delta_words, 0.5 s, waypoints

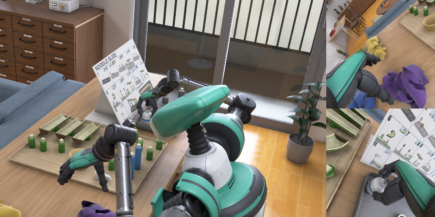R 7 909 1630, 2 100 -2, -85 2 52, 34, tips 15 20 124, 24 70 125, 6 69 125, -10 43 56, -22 42 51. L -151 769 962, 0 100 0, 94 0 -33, 96, tips 15 12 123, 21 -106 124, 4 -106 125, -13 -107 122, -28 -104 102. Base. Camera 975, 4 47 88, 100 -9 0

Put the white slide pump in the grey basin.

R down 11 tipaway 0 close 15t502524494i498489497m500488496r500499501l501500500 L right 0 B500500500
